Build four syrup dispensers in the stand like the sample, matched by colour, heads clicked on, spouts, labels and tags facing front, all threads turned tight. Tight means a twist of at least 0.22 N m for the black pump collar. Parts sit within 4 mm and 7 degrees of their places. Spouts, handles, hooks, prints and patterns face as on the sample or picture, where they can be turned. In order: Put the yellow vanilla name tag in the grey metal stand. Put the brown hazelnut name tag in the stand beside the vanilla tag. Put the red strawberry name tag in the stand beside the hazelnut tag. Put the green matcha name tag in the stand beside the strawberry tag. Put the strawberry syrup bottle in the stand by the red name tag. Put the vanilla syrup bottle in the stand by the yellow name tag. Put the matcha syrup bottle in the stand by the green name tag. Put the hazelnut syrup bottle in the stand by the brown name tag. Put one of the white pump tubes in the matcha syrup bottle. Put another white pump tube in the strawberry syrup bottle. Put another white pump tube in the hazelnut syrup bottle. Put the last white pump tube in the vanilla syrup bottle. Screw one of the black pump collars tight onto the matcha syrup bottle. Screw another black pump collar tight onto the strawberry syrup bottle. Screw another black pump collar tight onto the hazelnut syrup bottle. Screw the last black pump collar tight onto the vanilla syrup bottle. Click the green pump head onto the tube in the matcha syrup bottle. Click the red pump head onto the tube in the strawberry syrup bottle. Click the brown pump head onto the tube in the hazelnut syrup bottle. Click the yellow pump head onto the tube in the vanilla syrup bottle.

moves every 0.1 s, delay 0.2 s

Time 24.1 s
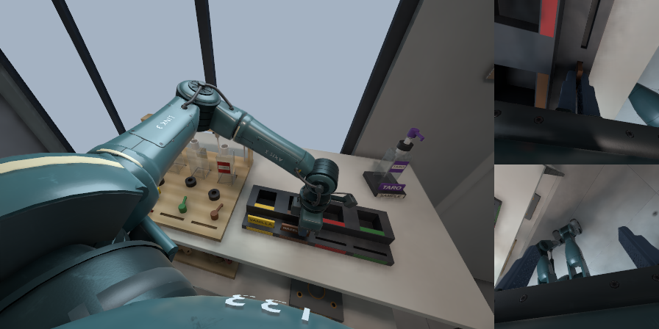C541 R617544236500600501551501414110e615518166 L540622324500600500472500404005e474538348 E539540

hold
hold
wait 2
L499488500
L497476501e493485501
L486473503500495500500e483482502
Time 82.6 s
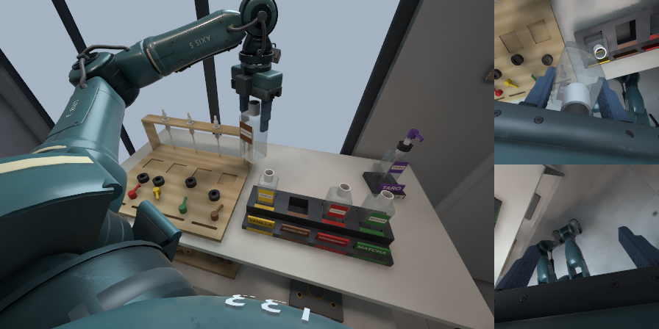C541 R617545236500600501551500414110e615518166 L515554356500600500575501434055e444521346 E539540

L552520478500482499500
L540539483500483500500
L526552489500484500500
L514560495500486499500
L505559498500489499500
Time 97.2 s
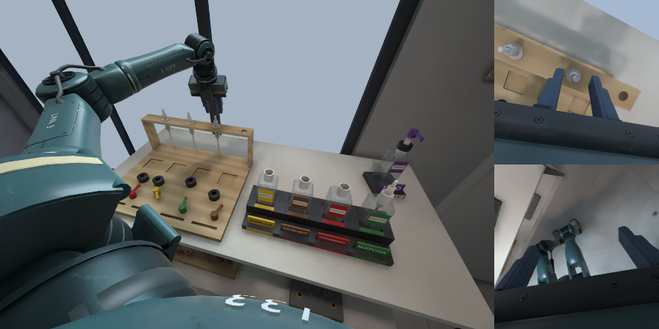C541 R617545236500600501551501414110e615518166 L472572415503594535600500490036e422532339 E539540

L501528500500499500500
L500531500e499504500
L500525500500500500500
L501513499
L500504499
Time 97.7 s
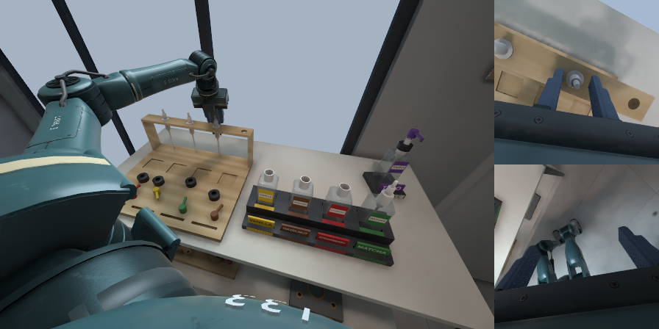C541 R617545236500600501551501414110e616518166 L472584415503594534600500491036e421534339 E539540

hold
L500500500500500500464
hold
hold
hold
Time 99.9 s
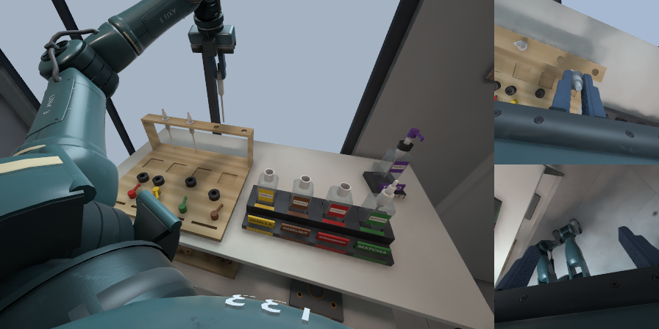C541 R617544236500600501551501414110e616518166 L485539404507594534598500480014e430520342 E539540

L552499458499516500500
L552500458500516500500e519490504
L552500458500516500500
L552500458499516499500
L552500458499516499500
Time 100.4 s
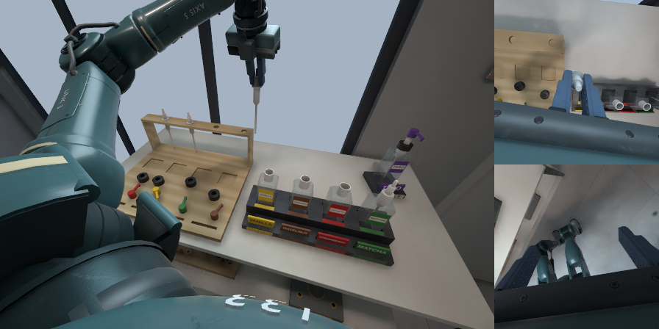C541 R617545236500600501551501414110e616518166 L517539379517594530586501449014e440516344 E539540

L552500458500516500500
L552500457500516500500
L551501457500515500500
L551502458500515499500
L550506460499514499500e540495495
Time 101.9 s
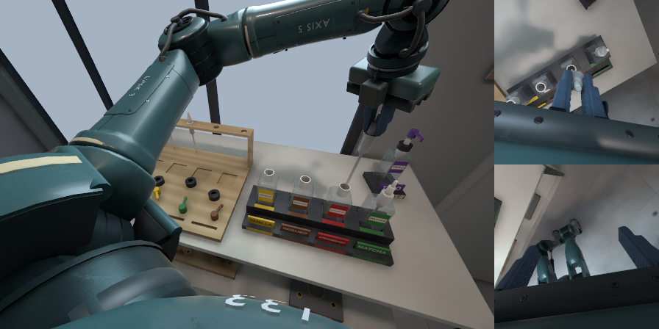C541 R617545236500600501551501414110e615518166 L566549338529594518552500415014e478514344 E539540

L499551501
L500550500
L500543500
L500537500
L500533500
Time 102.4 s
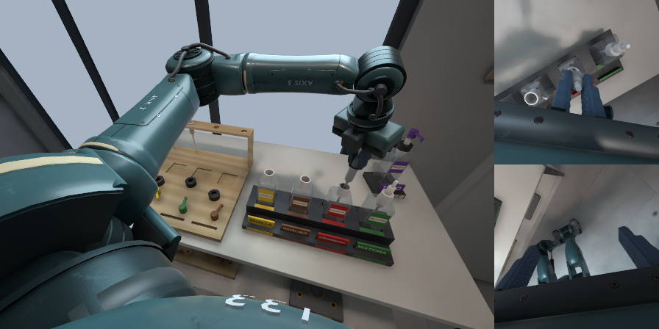C541 R617545236500600501551501414110e615518166 L565574338529594518552500415014e476526347 E539540

L500526500
L500518500
L500510499
hold
hold
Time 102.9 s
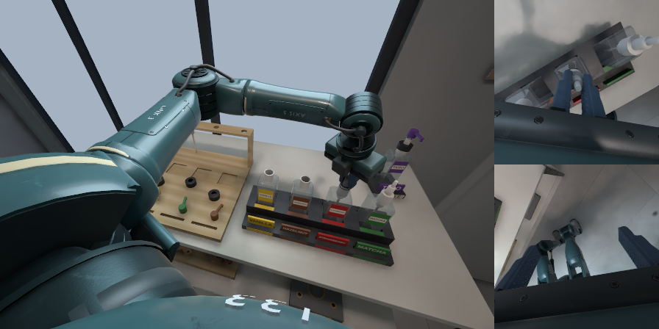C541 R617545236500600501551501414110e615518166 L565587338530594518552500415014e476532347 E539540

hold
L500500500500500500516
hold
hold
hold
hold
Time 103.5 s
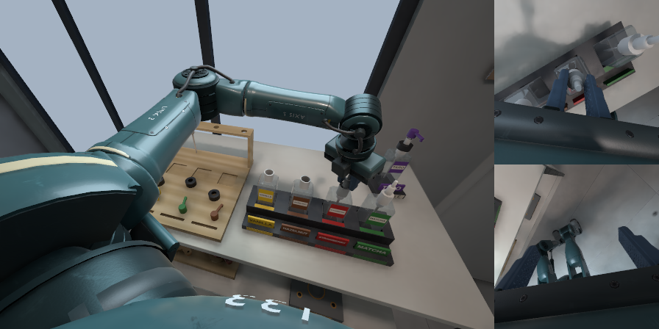C541 R617545236500600501551501414110e615518166 L565587338530594518552500415030e476532347 E539540

hold
L500487500
L499473501e498484499
L495465504500499500500
L488466508500498500500
L475473518500495500500
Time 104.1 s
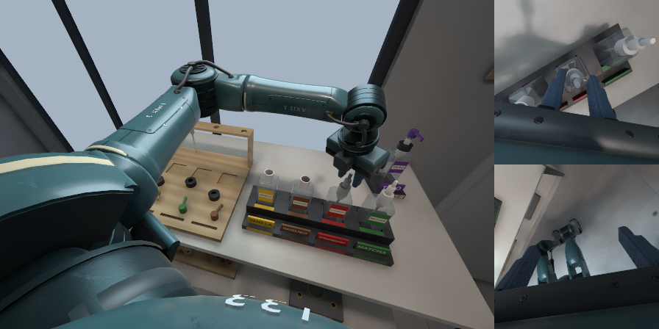C541 R617545236500600501551501414110e615518166 L564577339529594518553500415030e475527347 E539540

L462483527500492500500
L453489534500489500500
L449494536500486501500
L447496538500485501500
L447497538500485500506e454502494
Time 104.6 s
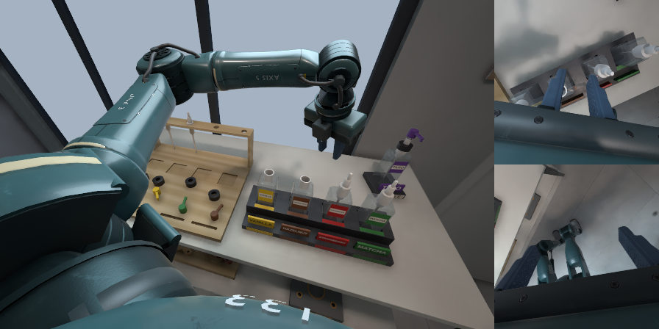C541 R617545236500600501551501414110e615518166 L546568352527594522564500423030e455525348 E539540

L446498538500484500500e455501491
L446499537500484500500
L447499537500485501500
L447499538500485501500
L447498538500485500500
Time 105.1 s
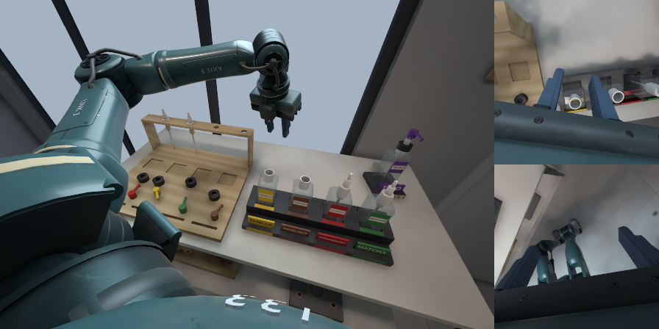C541 R617545236500600501551501414110e615518166 L517566373519594529584499446036e431527343 E539540

L446498537500485500500
L446498537500485501500
L447498537500484501500
L447498537501484500500
L446498537501485500500
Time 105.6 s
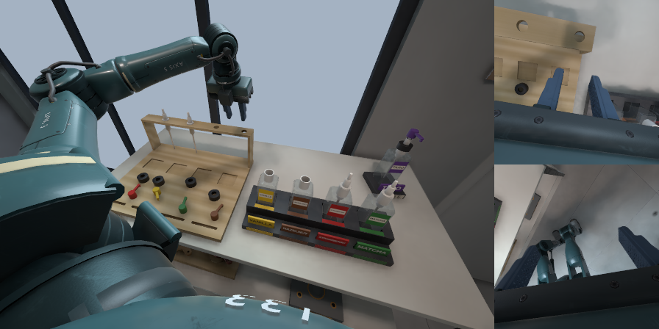C541 R617545236500600501551501414110e616518166 L487565394510594532596500472036e418531337 E539540

L446499538500485500500
L447502537500485500500e499497499
L449506536501487501500
L454510532501489501500
L468516522
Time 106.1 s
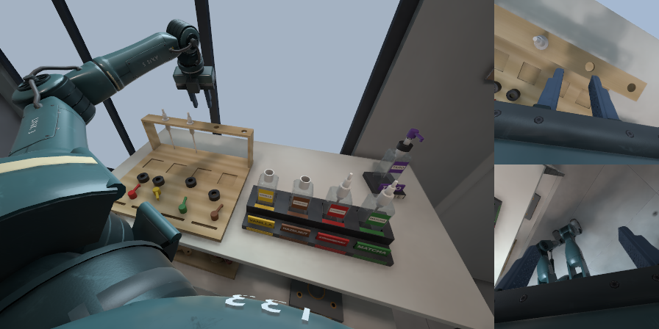C541 R617545236500600501551501414110e615518166 L457565414500594534600500500036e415531335 E539540

L484518512501498500500
L495511505501499500500
hold
L501500500
hold
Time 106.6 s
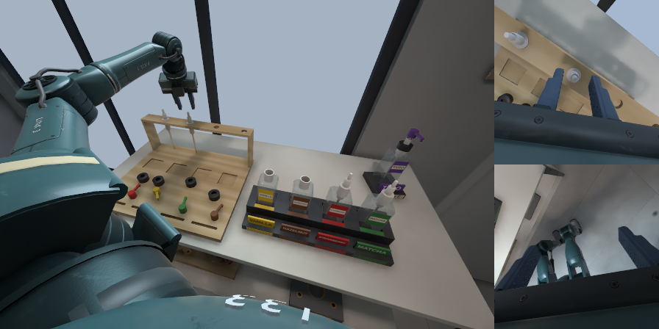C541 R617545236500600501551501414110e615518166 L445572423497594534600500509036e416532336 E539540

L500503500
L501515500
L501527500
L500530500
L500525500
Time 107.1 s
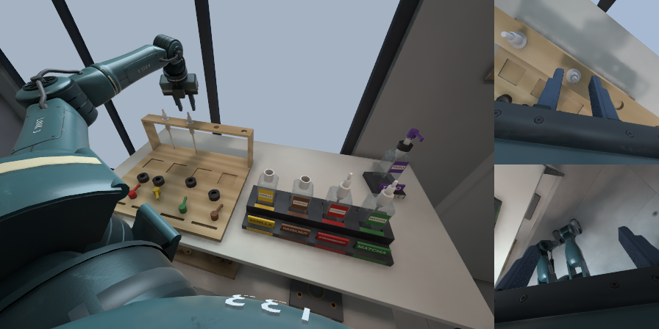C541 R617545236500600501551501414110e615518166 L445577423497594535600500509036e415534336 E539540

L501514499
hold
L500500500
L500500500500500500464
L500500500
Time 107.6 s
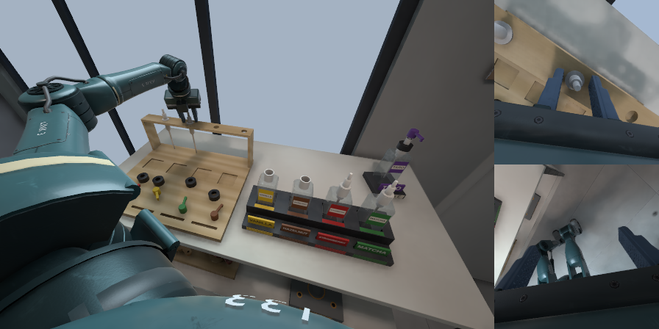C541 R617545236500600501551501414110e615518166 L445585423497594535600500509036e415535335 E539540

hold
hold
hold
hold
hold
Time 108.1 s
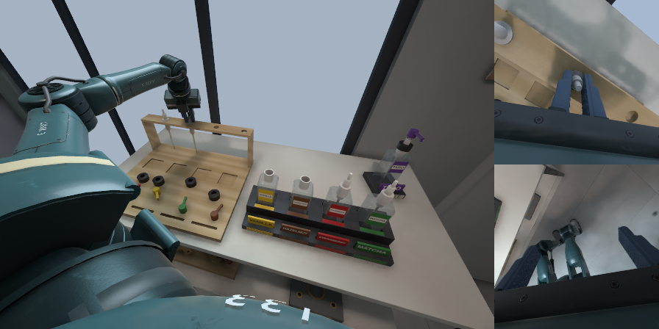C541 R617545236500600501551501414110e615518166 L445585423497594535600500509014e415535335 E539540

hold
L500487500
L500473500
L501457500
L500446500
L500441500e512482507
L500441500e514479506
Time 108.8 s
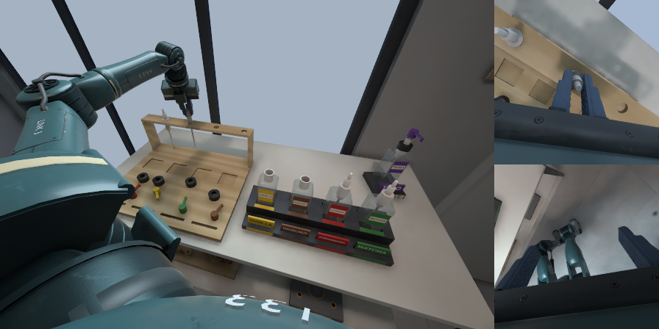C541 R617545236500600501551501414110e616518166 L446571423497594535600500508014e417532336 E539540

L503448498
L507459495
L517473487500503500500
L529483477500507500500
L540490468500510500500
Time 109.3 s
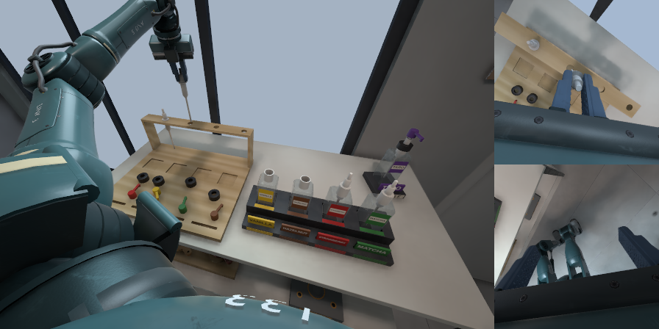C541 R617545236500600501551501414110e615518166 L448543421497594535600500508014e422523339 E539540

L547493464499513500500
L549497462499515500500
L549499461499515500500
L549500460499515500500e503497501
L550500460499515499500e507494503
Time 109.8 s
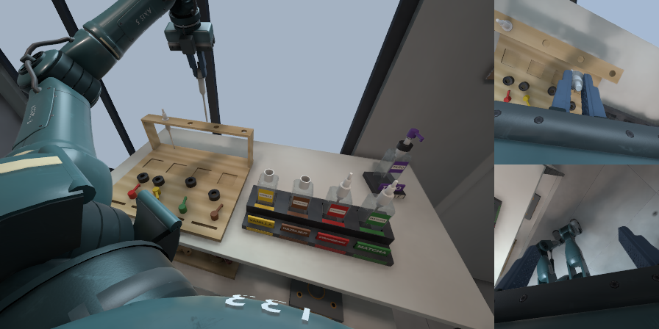C541 R617545236500600501551501414110e615518166 L471539402504594535599501486014e421524338 E539540

L550500461499515499500e512493505
L551501461500515500500
L551501461500515500500
L550500460499515499500
L549500460499515499500
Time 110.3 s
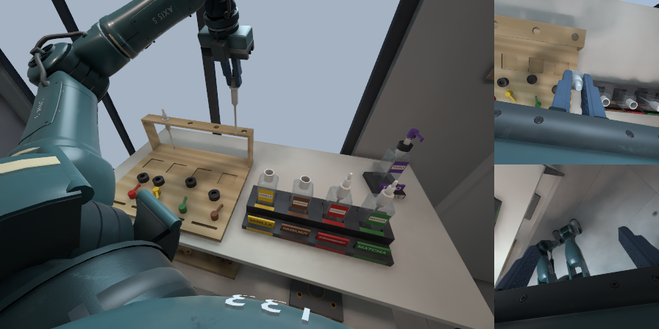C541 R617545236500600501551501414110e615518166 L498539381514594532591501459014e428520341 E539540

L549500461500515500500
L549501461500515500500e532488506
L548504461499514500500e533489505
L546507462499513499500e534492504
L542512466500511499500
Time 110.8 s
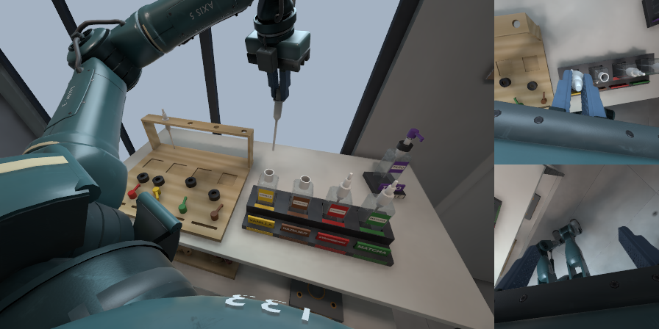C541 R617545236500600501551501414110e615518166 L525539358522594526576501435014e445515345 E539540

L528516477500506500500
L514517488500502500500
L505511496
hold
hold
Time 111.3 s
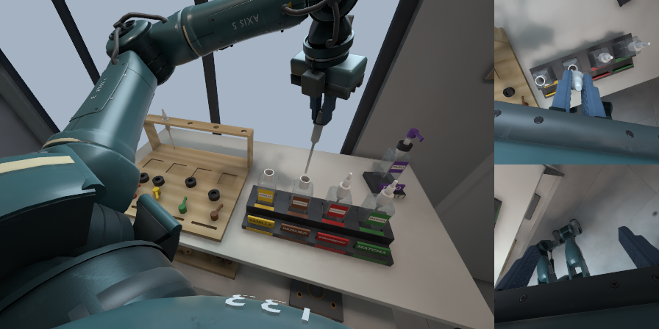C541 R617545236500600501551501414110e615518166 L541547345525594523567500425014e456515346 E539540

hold
hold
hold
L500500501
hold
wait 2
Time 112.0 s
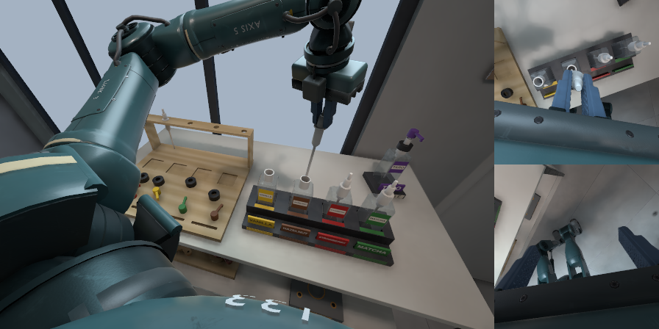C541 R617545236500600501551501414110e615518166 L541547345525594523567500425014e456515346 E539540

L499513500
L499528500
L500543501
L500552500
L500550499
L500542500
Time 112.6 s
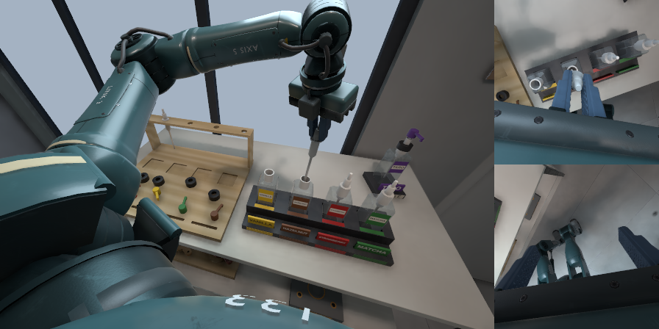C541 R617545236500600501551501414110e615518166 L541564345525594523567500425014e454523348 E539540

L500536500e496513502
L500533500e499510501
L500526500
L500519500500501500500
L500510500
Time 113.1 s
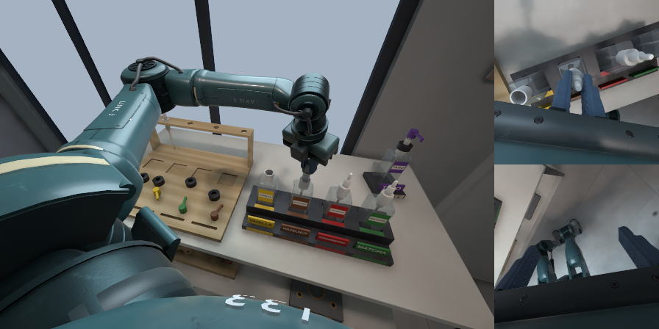C541 R617545236500600501551501414110e615518166 L541583345526594523567500425014e453530349 E539540

hold
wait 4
L500501499
hold
hold
hold
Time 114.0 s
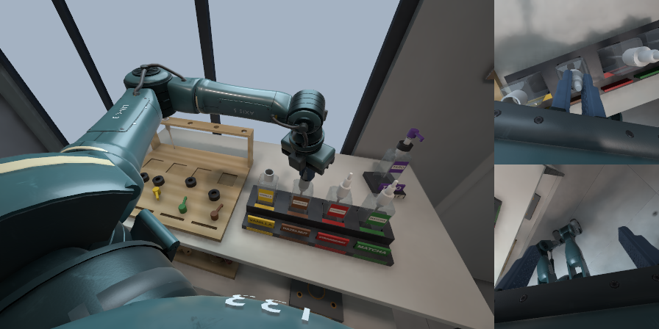C541 R617544236500600501551501414110e615518166 L541586345526594523566500425014e453532349 E539540

L500501500500500500516
hold
hold
hold
hold
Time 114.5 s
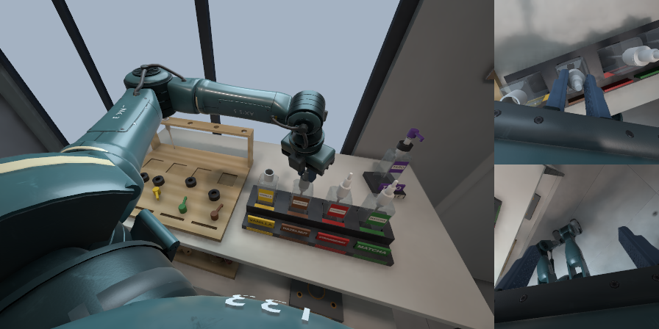C541 R617544236500600501551501414110e615518166 L541587345526594523566500425030e453532349 E539540

hold
L500486500
L499472500
L495465504
L488466509500498500500
L474473518500495499500
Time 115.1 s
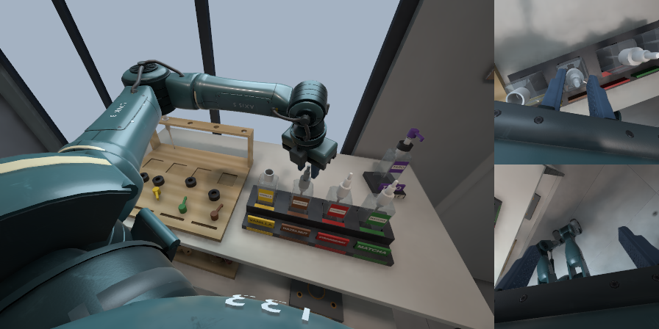C541 R617544236500600501551501414110e615518166 L541579345526594523566500425030e452528349 E539540

L461483527501492499500
L452490534501489499500e454501489
L448493537502486499500
L446496538502485499500
L446498538502485499506
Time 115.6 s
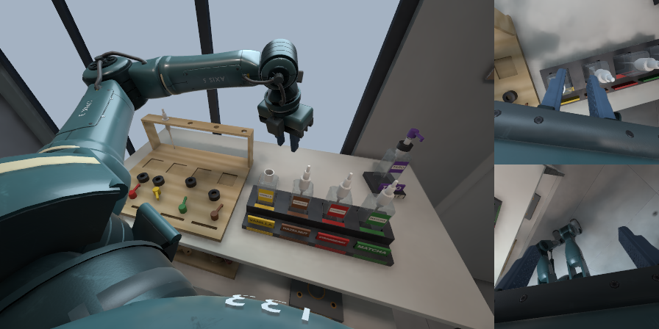C541 R617545236500600501551501414110e616518166 L522568359524593528576499435030e431528344 E539540

L446498538502485499500
L446498538502485499500
L446498539502484500500
L446498539503484500500
L446498538503485500500
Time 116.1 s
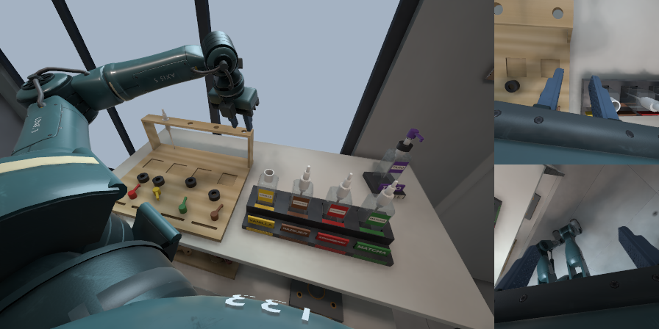C541 R617545236500600501551501414110e616518166 L492566380517591537592499460036e412533333 E539540

L445498538503485500500
L445498537502485500500
L445498537502485500500
L446498538503485500500
L446499538503485500500
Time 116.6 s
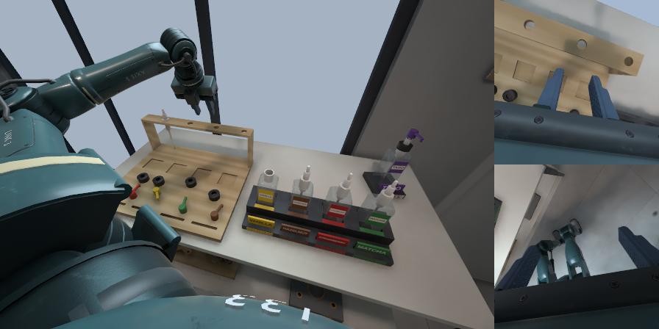C541 R617545236500600501551501414110e615518166 L458565404504589545600500491036e405535327 E539540

L445499537503485500500
L446501537503485500500
L448506536503487501500
L453510533503490501500e511496510
L468515523502494501500e509497507
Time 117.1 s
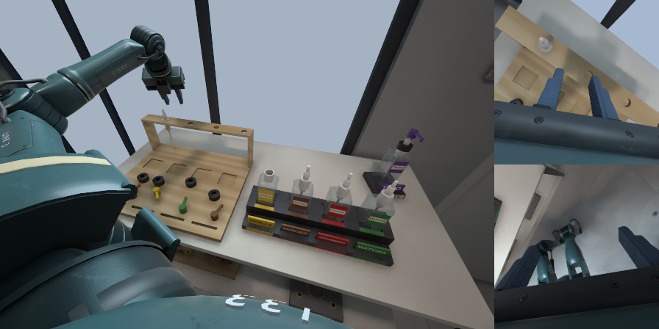C541 R617545236500600501551501414110e615518166 L428566424491587548598500518036e407535329 E539540

L484517513501497501500
L495511506
L500504502
hold
hold
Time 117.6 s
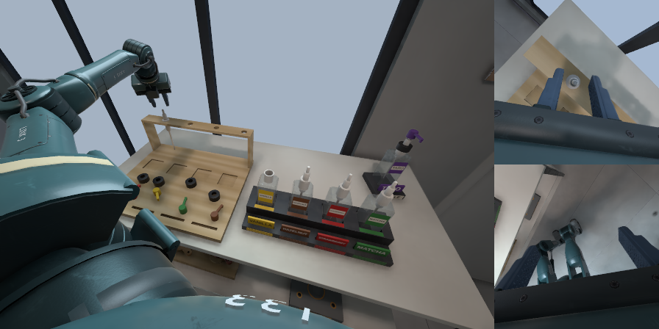C541 R617545236500600501551501414110e615519165 L418573431487587548597501524036e410535331 E539540

hold
hold
L501515499
L501529499
L500531500
L499524500
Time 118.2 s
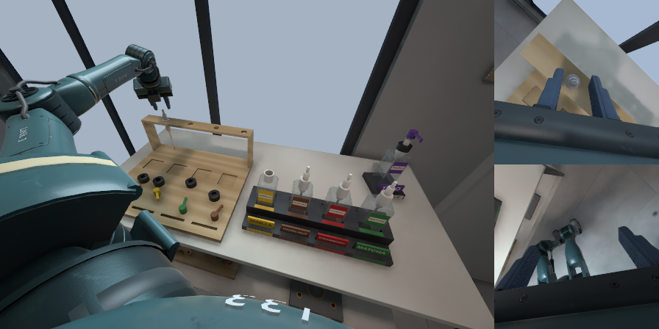C541 R617545236500600501551501414110e615519166 L419579431487586549597501524036e409536331 E539540

L500513500
L500504500
hold
L500500500500500499464
hold
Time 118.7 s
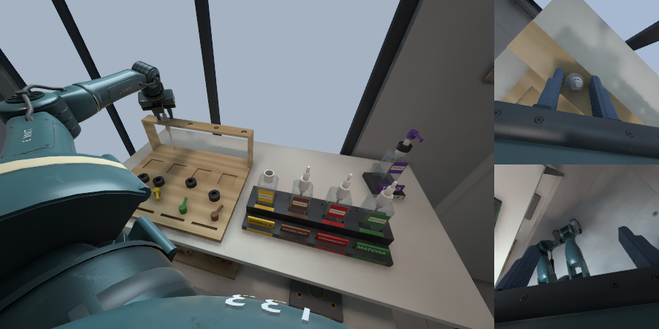C541 R617545236500600501551501414110e615518166 L419586431487586549597501524036e409537331 E539540

hold
hold
hold
hold
hold
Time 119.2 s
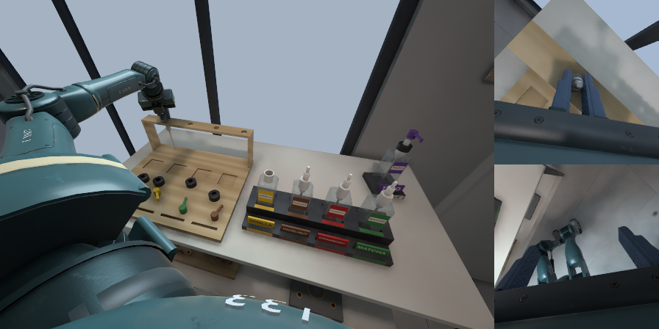C541 R617545236500600501551501414110e615518165 L419586431488587549597500524014e409537331 E539540

hold
L500487500
L500472500
L500456500
L500446500
L500440500
L501440500
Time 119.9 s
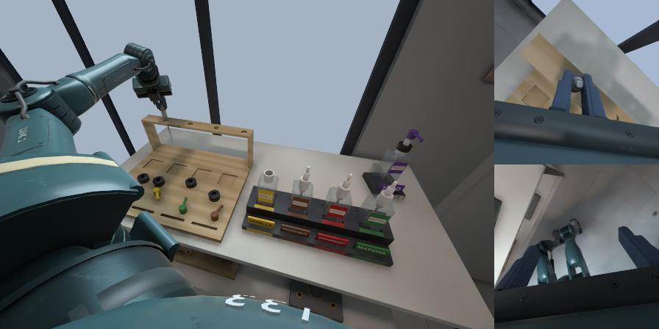C541 R617545236500600501551501414110e615518165 L418568431488587549597500524014e410535332 E539540

L503449498500500501500
L508461494500501501500
L519473485500503500500
L531482476500506500500
L540490469500510500500
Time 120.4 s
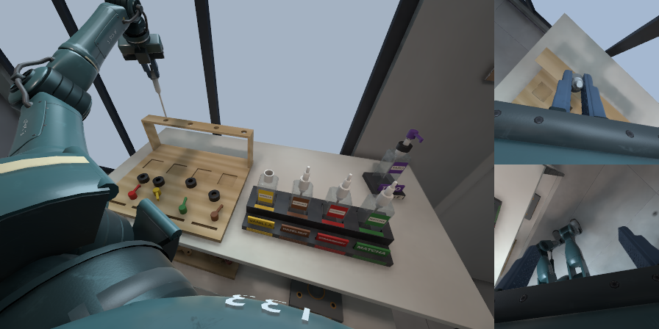C541 R617545236500600501551501414110e615518165 L423543427489586549598500522014e415529335 E539540

L547495464500513500500
L551498461500514500500
L552500461499514500500
L552501461499514499500
L551501460499514499500
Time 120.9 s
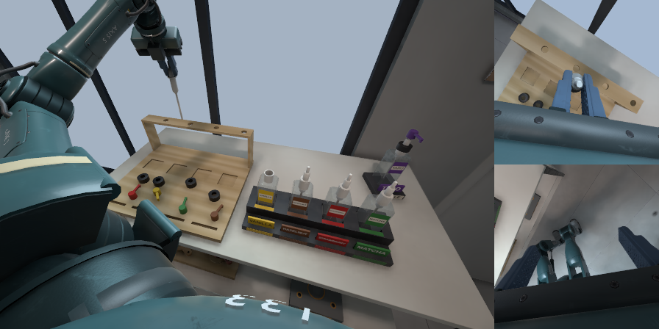C541 R617545236500600501551501414110e616518166 L448539408499586551600501500014e408532330 E539540

L551501460499514500500e503496501
L552501460499514500500e506493504
L552501460499514499500
L552501460499514499500
L552501460499514500500
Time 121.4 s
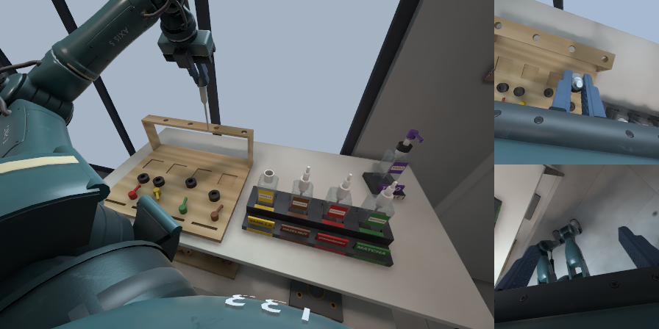C541 R617545236500600501551501414110e615518166 L478539384514586549596501472014e410530331 E539540

L551502460499514500500
L551503460499514500500
L550504460499514500500
L548507462499512499500
L543512466500510499500e526491511
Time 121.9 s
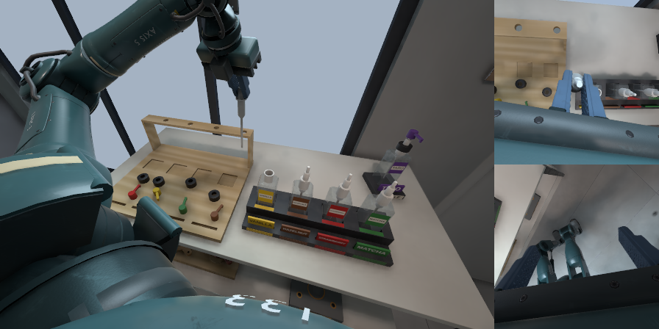C541 R617545236500600501551501414110e615518166 L504540364524587544587501450014e423526339 E539540

L530516476500507500500
L515517488
L505512496
L501504499
hold
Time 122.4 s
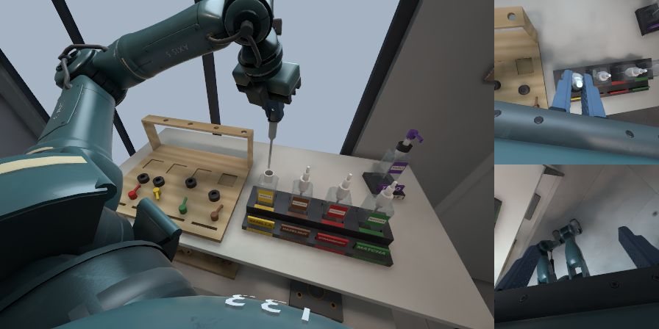C541 R617545236500600501551501414110e616518165 L517547353529587541581500441014e431524343 E539540

hold
L500513501
L500529501
L500543500
L499551500
L499549500
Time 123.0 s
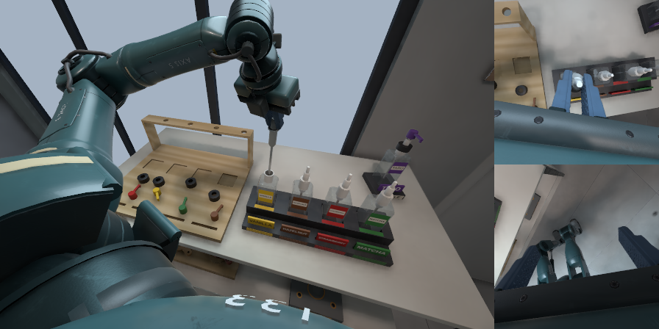C541 R617545236500600501551501414110e615519165 L517556353529587541581500441014e429529343 E539540

L500543500
L500537499
L500533499
L500526500
L499518500e498501500
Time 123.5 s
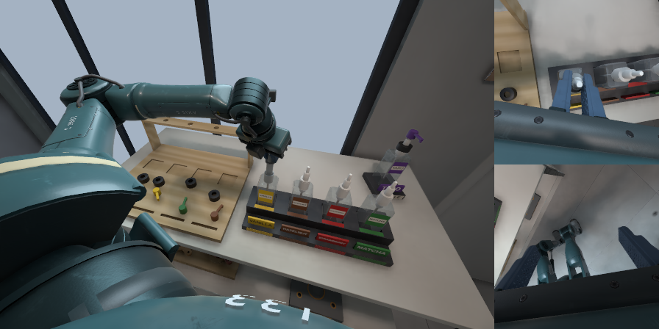C541 R617545236500600501551501414110e615519165 L517580352529587540581500441014e427537342 E539540

L500509500e498498500
L500502500e499499500
Le499501500
hold
hold
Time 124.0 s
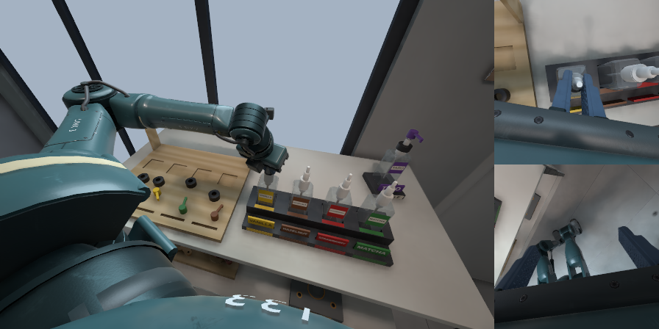C541 R617545236500600501551501414110e615519166 L517587352529587540581500441014e427537342 E539540

L500500501500500500516
hold
L500500500
hold
hold
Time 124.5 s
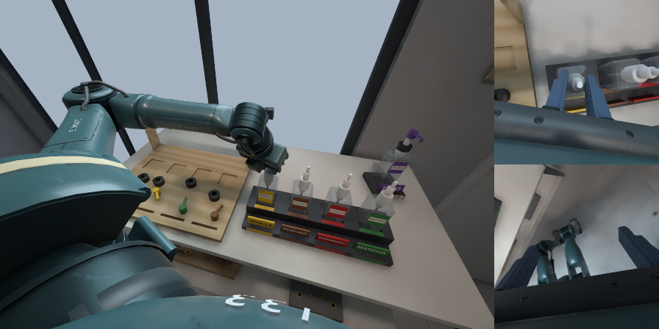C541 R617545236500600501551501414110e615518166 L517587353529587540581500441030e427537342 E539540

hold
L500487500
L500472500
L496463501499498500500
L490463502498494501500
